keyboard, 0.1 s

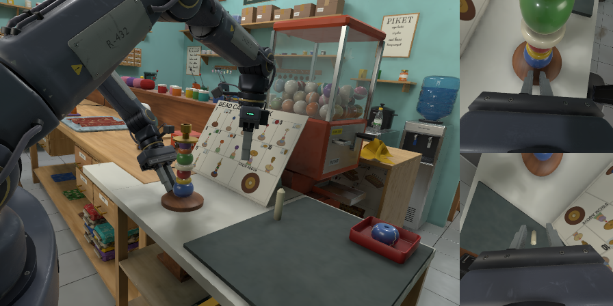R 57 181 698, 0 100 0, 8 0 100, 41. L -142 321 771, 53 76 -39, -59 0 -80, 13. Base. Camera 355, 2 26 97, 100 -9 0

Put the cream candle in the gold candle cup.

R> d19 f10 s5 q3
